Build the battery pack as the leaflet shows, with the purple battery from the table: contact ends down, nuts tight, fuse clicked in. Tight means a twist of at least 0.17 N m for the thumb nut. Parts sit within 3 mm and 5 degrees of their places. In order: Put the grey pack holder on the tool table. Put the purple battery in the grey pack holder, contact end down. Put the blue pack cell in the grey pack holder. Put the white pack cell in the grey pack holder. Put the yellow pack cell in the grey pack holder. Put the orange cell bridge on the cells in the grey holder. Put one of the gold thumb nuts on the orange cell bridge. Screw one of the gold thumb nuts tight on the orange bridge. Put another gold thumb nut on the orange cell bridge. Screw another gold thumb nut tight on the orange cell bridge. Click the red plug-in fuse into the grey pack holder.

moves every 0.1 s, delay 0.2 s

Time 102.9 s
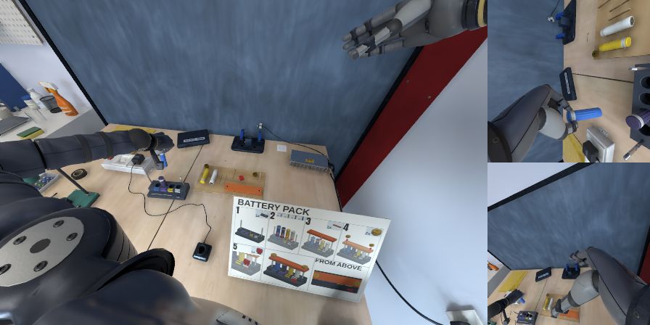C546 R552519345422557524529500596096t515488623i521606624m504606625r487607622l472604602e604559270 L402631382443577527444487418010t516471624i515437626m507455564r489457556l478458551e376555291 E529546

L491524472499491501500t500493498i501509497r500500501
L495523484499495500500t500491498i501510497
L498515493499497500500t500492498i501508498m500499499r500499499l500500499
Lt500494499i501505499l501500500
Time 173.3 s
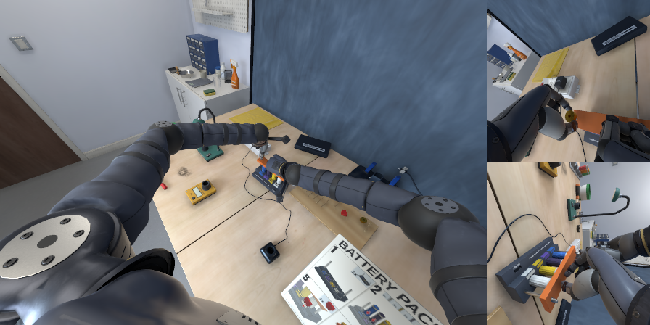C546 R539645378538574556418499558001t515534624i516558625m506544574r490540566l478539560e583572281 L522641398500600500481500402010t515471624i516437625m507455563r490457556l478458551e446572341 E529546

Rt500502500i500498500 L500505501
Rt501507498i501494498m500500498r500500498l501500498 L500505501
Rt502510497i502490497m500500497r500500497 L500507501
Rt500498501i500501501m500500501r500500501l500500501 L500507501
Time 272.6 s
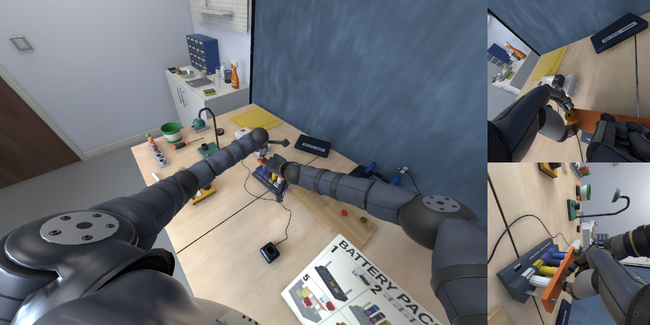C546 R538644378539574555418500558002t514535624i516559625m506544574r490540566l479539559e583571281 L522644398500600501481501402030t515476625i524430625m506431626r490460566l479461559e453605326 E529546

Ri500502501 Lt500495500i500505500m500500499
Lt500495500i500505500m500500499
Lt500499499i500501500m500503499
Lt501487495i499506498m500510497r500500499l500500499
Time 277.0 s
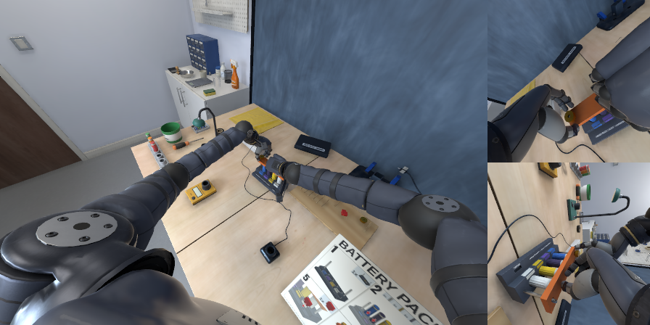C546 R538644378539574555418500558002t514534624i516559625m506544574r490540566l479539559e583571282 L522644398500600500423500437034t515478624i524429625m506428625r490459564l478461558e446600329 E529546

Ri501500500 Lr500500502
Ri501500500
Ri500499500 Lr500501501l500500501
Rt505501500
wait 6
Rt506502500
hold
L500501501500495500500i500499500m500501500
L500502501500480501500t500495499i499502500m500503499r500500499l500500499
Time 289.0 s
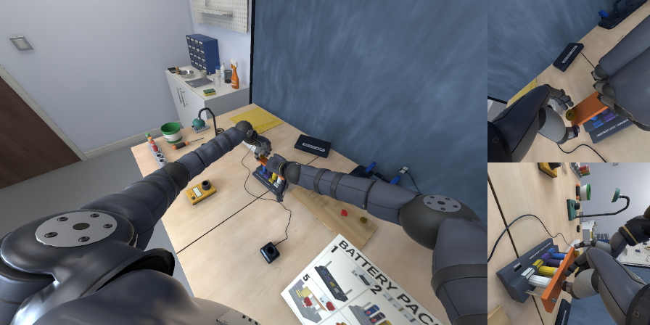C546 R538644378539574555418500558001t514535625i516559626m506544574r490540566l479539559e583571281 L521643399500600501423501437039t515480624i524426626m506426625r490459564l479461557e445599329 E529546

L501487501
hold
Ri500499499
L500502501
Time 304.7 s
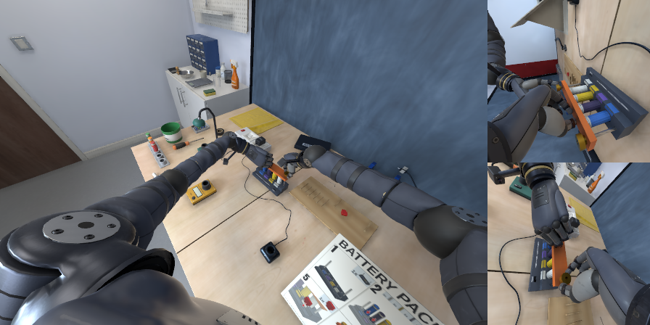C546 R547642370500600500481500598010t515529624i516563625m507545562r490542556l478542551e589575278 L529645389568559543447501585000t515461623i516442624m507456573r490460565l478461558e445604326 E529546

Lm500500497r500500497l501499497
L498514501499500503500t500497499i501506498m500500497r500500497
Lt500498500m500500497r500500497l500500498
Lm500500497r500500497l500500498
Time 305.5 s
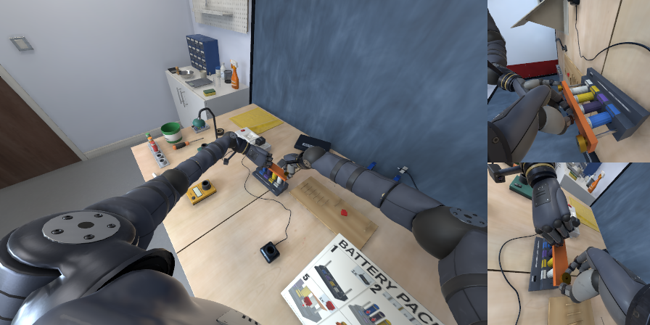C546 R547642370500600500481500598009t515529624i516563625m507545562r490542556l478542551e589575278 L529645389568560542447501585000t515458623i516444624m507456568r491460560l479461554e445604326 E529546

Lt500503500r500500502
Li500497501r500500502l500500502
hold
Rt502511498r500501500 Lr500500502
hold
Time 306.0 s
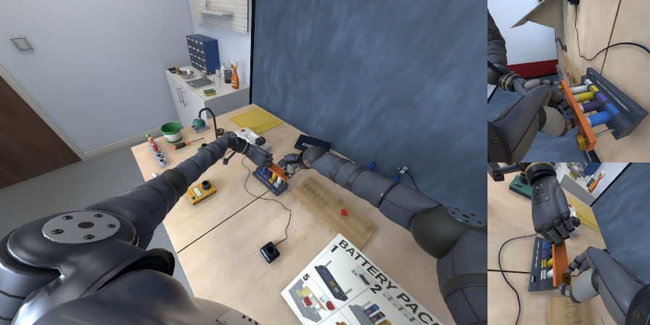C546 R547643370500600500481500598010t515529624i516563625m507545562r490542556l478542551e589575278 L529645390568560542447501585001t515465624i516442625m507457574r491460565l478461559e445604326 E529546

Li499496501
Rt500505498i501495498m500500501r500499501l500500501
Rt500496500i500504500m500500502r500499502l500499502
Rt498496500i501505500m500500503r500499502
Rt493498500i506503500r500500502l501499502
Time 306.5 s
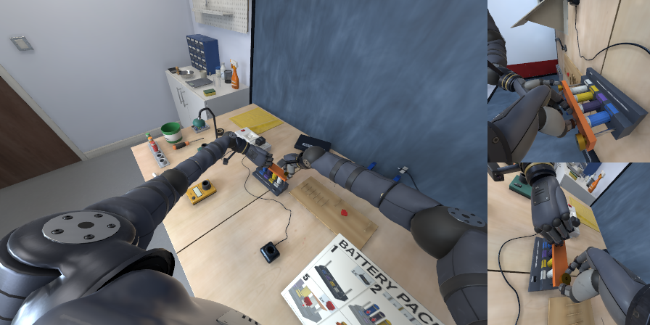C546 R547643370500600500481500598012t515527624i516563625m507545563r490542557l478541552e589575278 L529645390568560542447501585001t515465624i516442625m507457574r491460566l478461560e445604326 E529546

Rt488502500i512498500m500500502r500500502
Rt486506500i513494500m500499502
Rt491508500i509493500r500499502l500500501
Rt499509499i502492499m500500502l500500501
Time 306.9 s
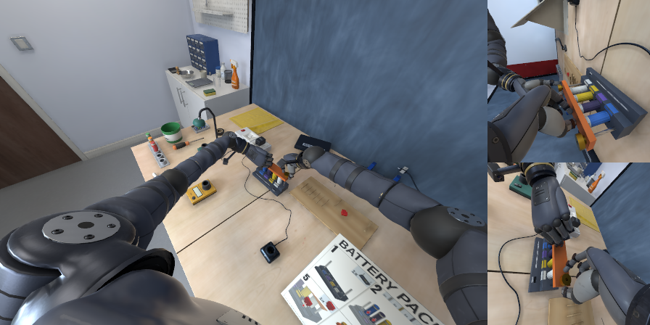C546 R547643371500600500481500598012t503527625i528564625m507545566r490542560l479540554e589575278 L529645390568560542447501584001t515465624i516441625m507457574r491460566l478461560e445604326 E529546

Rt506511499i495490498l500500501
Rt509511499i493489497 Li500496501
Rt510506500i495493498r500500501
Rl500500501
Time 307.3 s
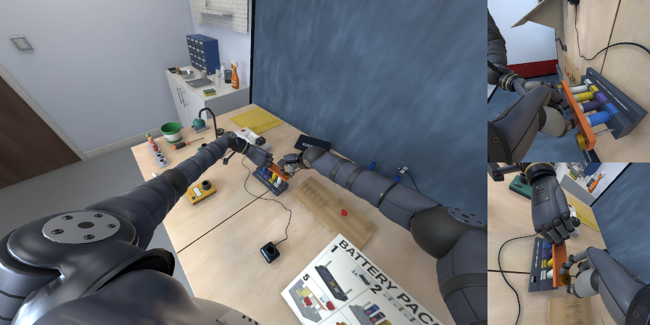C546 R547643370500600500481500598001t502535624i528556625m507545568r490541561l478540555e589575278 L529645390568560543446501584001t515465624i516441625m507457574r491460566l478461560e445604326 E529546

Rt510506499i495494497
R501502502t511507498i494494497m500500501
Rt511507498i493493497
Rt512508497i494492497
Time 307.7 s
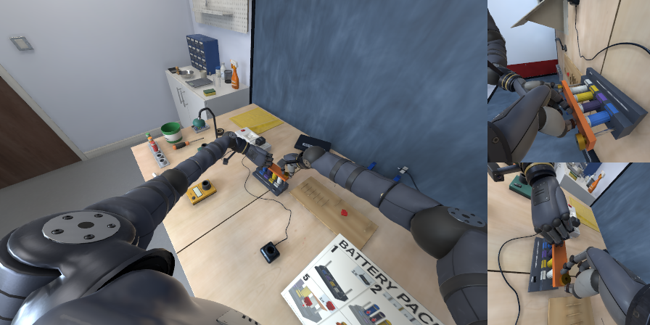C546 R547643370500600500480500598005t506531625i524559625m507545569r490541562l478540556e589575278 L529645390568560542447501584001t515465624i516441625m507457574r491460566l478461560e445604326 E529546

Rt511510497i495492497 L500515499
R501502502499500500500t510511496i496491496
Ri498490497
Rt503499500i498502500
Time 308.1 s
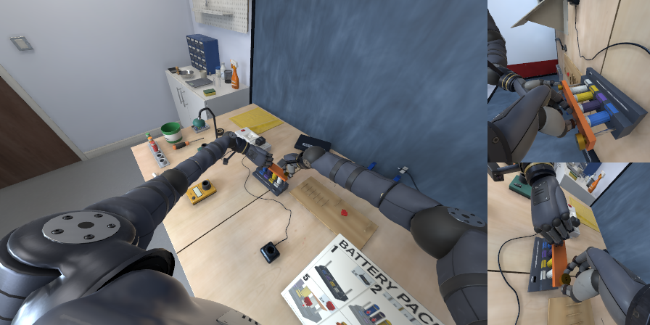C546 R548643371500600500480500598009t514528625i517561625m507545569r490541562l478540556e588575278 L529645390568560543446501584001t515465624i516441625m507457574r491460566l478461560e445604326 E529546

Rt502497500i499505500
Rt501496500i499506500 Li500496502
Rt496498500i503504500
Rt489501500i510500500
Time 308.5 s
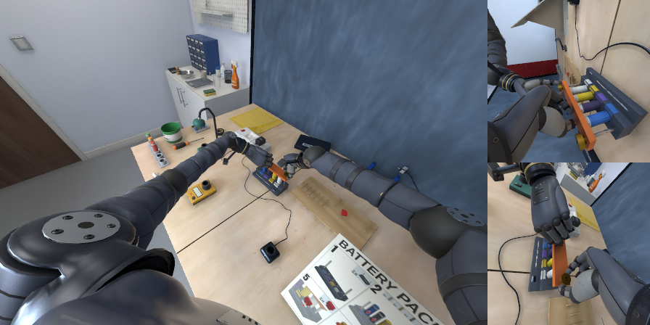C546 R548643371500600500480500598015t517525625i515565625m507545569r490541562l478540556e588575278 L529645390568560543446501584001t515465624i516441626m507457574r491460566l478461560e445604326 E529546

R501502502t485505500i514495500
Rt487508500i513493500
Rt494508499i505492499
Rt503510499i497490498 Li500495500
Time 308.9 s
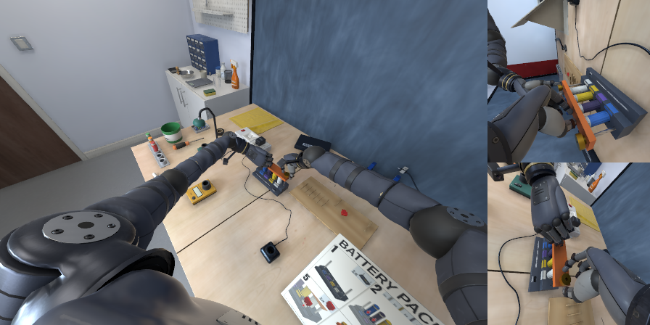C546 R548643371500600500481500598010t501528625i530563625m507545569r490541562l478540556e588575278 L529645390568560542446501584001t515465624i516442626m507457574r491460566l478461560e445604326 E529546

Rt509511499i493488497
Rt510507500i494492498
Rt510506500 L500514499i500496501
Rt510506499
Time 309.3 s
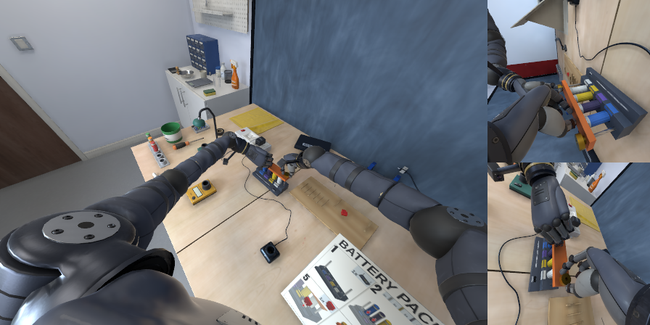C546 R547643371500600500481500598001t502534625i528556625m507545569r490541562l478540556e588575278 L529645390568560542446501584001t515465624i516441625m507457574r491460566l478461560e445604326 E529546

Rt510507498i495493497
Rt511507498i494493497
Rt512508497i493493496
Rt512509497i494492496
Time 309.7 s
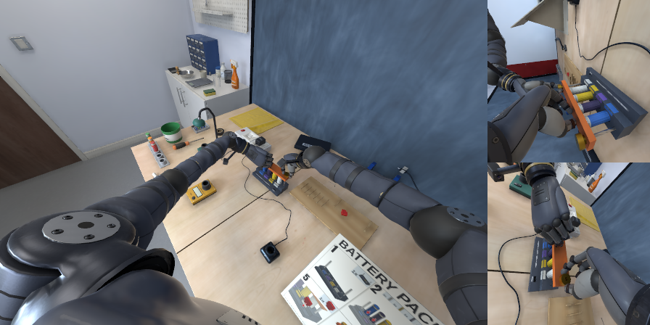C546 R547643371500600500480500598005t505532624i524559625m507545569r490541562l478540556e588575278 L529645390568560543446501584001t515465624i516441625m507457574r491460566l478461560e445604326 E529546

Rt512511497i495491497
Li500496502
Rt506501500i498501500
Rt504498500i499504500
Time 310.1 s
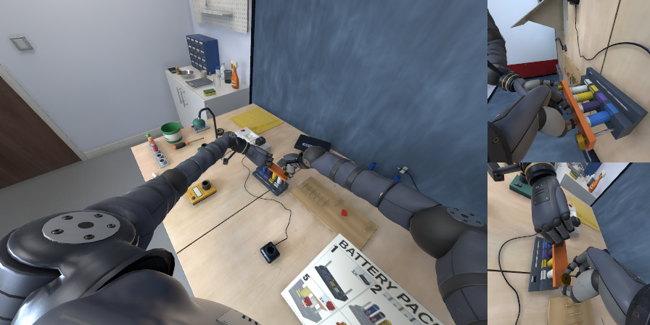C546 R548643371500600500480500598010t513528625i516562625m507545569r490541562l478540556e588575278 L529645390568560543446501584001t515465624i516441625m507457574r491460566l478461560e445604326 E529546

Rt503496500i499505500
Rt499497500i501504500
Rt492500500i507501500
R501502502t486504499i513497499
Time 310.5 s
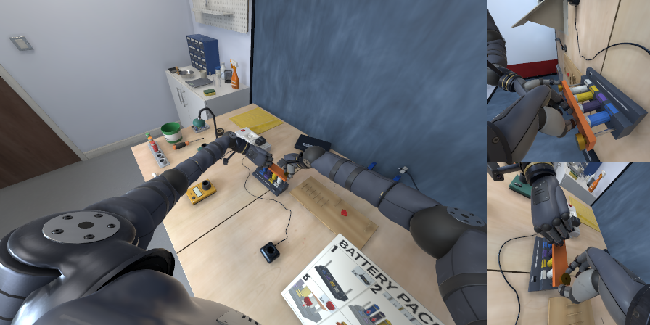C546 R547643371500600500480500598016t516524625i515566626m507545569r490541562l478540556e588575278 L529645390568560542446501584001t515465624i516441626m507457574r491460566l478461560e445604326 E529546

Rt485507499i514493499
Rt491508500i508493500
Rt500509500i501491499
Rt507511499i495489498 Li500495500
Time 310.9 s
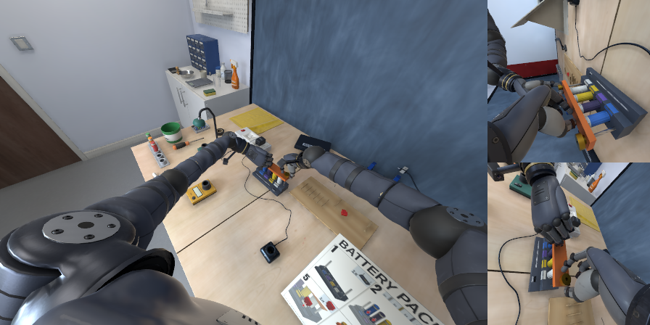C546 R547643371500600500481500598008t500530624i531561625m507545569r490541562l478540556e588575278 L529645390568560543446501584001t515465624i516441626m507457574r491460566l478461560e445604326 E529546

Rt509511499i493489497
Rt510507500i494492498
Rt510506499i495493497
Rt511506499i495493497
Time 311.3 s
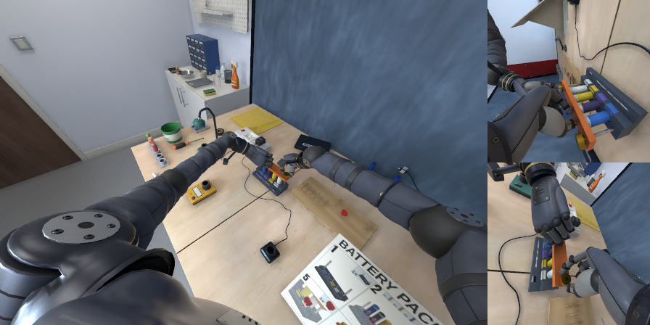C546 R547643371500600500481500598002t502534625i528557625m507545569r490541562l478540556e588575278 L529645390568560543446501584001t515465624i516441625m507457574r491460566l478461560e445604326 E529546

Rt511507498i494493496 Li500496502
Rt512507497i494492496
Rt512509497i494492496
Rt512510497i495491497
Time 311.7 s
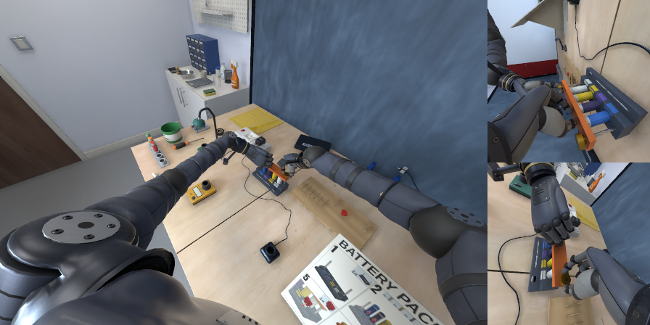C546 R548643371500600500481500598007t508530624i522561625m507545569r490541562l478540556e588575278 L529645390568560542446501584001t515465624i516441625m507457574r491460566l478461560e445604326 E529546

Rt510511497i496490497
Rt508512497 Li500496501
Rt503499500i498502500
Rt502496500i499505500
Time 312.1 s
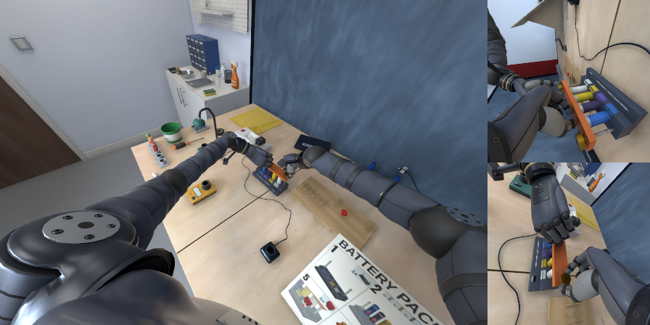C546 R548643371500600500480500598010t515528625i516562625m507545569r490541562l478540556e588575278 L529645390568560542446501584001t515465624i516441625m507457574r491460566l478461560e445604326 E529546

Rt501496500
Rt495498500i505503500
Rt488502500i511499500
Rt484506500i514494500
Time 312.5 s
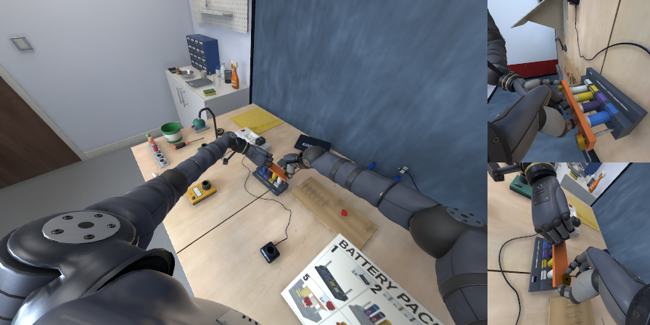C546 R547643370500600500480500598016t513524625i518567625m507545569r490541562l478540556e588575278 L529645390568560542446501584001t515465624i516441625m507457574r491460566l478461560e445604326 E529546

Rt489508499i511492499
Rt497509499i504492499
Rt505510499i497491498
Rt508511499i493489497
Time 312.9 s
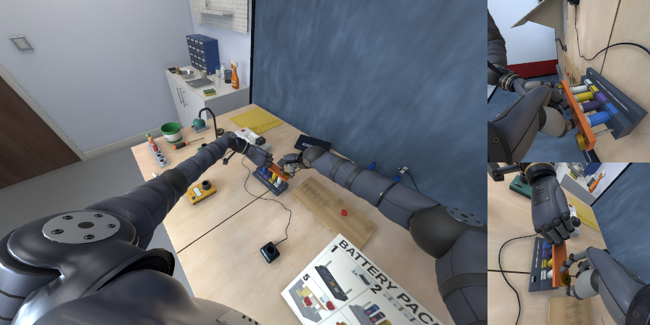C546 R547643371500600500480500598004t500532624i531559625m507545569r490541562l478540556e588575278 L529645390568560542446501584001t515465624i516441625m507457574r491460566l478461560e445604326 E529546

Rt509507500i494492498
Rt509506500i495493498
Rt510506499i495494497
Rt511506498i495494497
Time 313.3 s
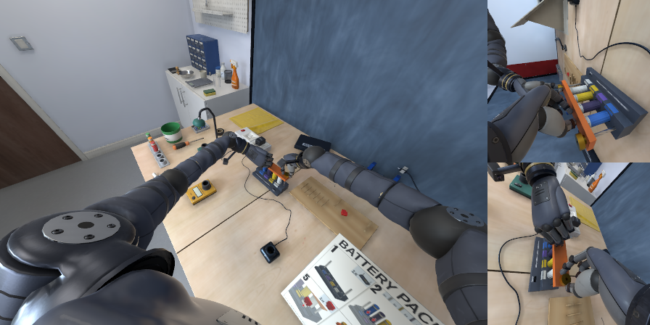C546 R547643371500600500480500598002t503534625i527557625m507545569r490541562l478540556e588575278 L529645390568560543446501584001t515465624i516441625m507457574r491460566l478461560e445604326 E529546

Rt512507498i494494497
Rt512508498i494493497
Rt512509497i494492497 Li500496502
Rt511511497i496491497
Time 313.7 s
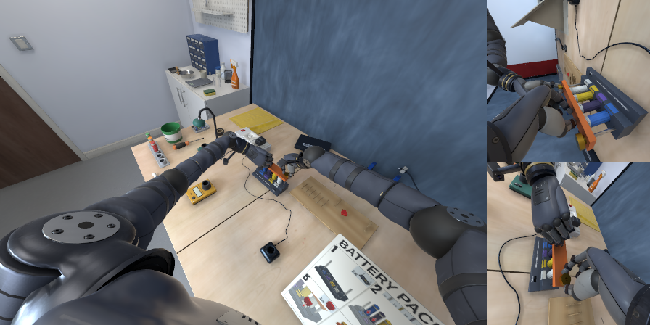C546 R548643371500600500480500598007t508530625i522560625m507545569r490541562l478540556e588575278 L529645390568560542446501584001t515465624i516441625m507457574r491460566l478461560e445604326 E529546

Ri497490497
Rt504500500i497502500
Rt503497499i499505500
Rt502496499i499506500
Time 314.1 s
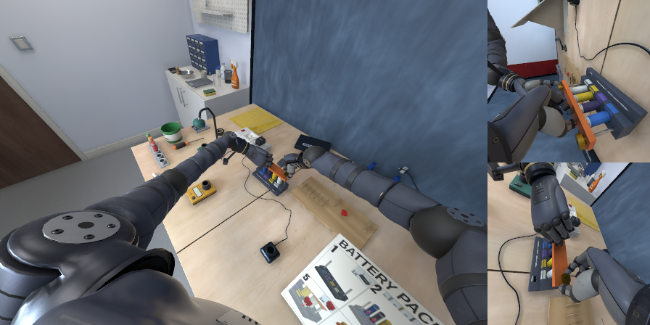C546 R548643371500600500480500598010t515528625i515562625m507545569r490541562l478540556e588575278 L529645390568560543446501584001t515465624i516442626m507457574r491460566l478461560e445604326 E529546

Rt498497500i503504500 Li500495500
Rt490500500i509500500
Rt485505500i514495500
Rt486508500i513493500
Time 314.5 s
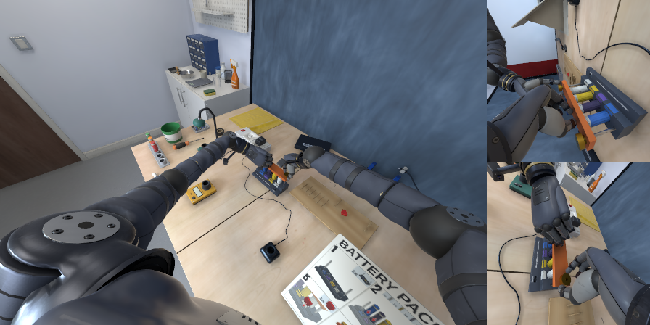C546 R547643370500600500480500598017t513524625i519567626m507545569r490541562l478540556e588575278 L529645390568560542446501584001t515465624i516441625m507457574r491460566l478461560e445604326 E529546

Rt493508500i506492499
Rt502510499i499491498
Rt508511499i494489497
Rt509511498i494490497
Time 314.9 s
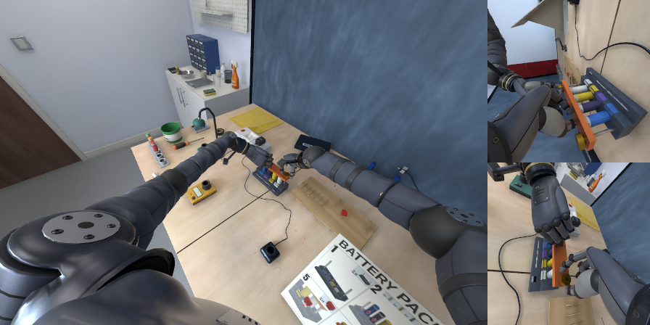C546 R547643370500600500481500598002t501533624i530557625m507545569r490541562l478540556e588575278 L529645390568560543446501584001t515465624i516441625m507457574r491460566l478461560e445604326 E529546

Rt509506500i495493498
Rt510506499i495493497
Rt510506499i494493497
Rt511507498i494493497
